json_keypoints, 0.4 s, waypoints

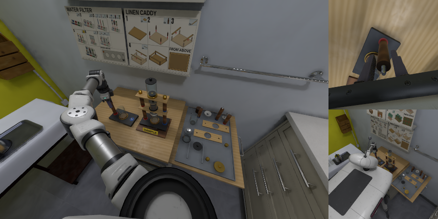R 785 427 124, 0 0 -100, 92 40 0, 34. Base. Head 4 47. Camera 249 6 673, 68 5 -73, 7 -100 0
{"arm": {"points": [784.5, 427.2, 243.8, 760.0, 416.7, 123.7, 809.7, 438.1, 123.9]}, "base": [0.0, 0.0, 0.000], "head": [0.071, 0.820]}

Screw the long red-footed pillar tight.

{"arm": {"points": [784.7, 427.2, 243.7, 778.3, 400.9, 123.7, 791.6, 453.3, 123.7]}, "base": [-0.1, 0.0, 0.000], "head": [0.069, 0.819]}
